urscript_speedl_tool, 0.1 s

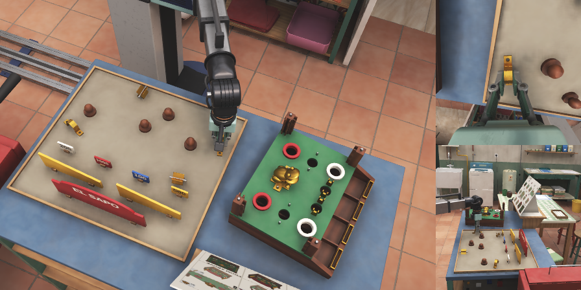R 52 1107 663, 0 100 0, -100 0 7, 15. Base. Camera 1147, 3 86 50, 100 -4 0

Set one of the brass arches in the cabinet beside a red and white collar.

speedl(in_tool([-0.001, 0.001, -0.117, 0.00, 0.00, 0.00]), a=5)
rq_move(237)
set_base([0.000, 0.000, 0.00])
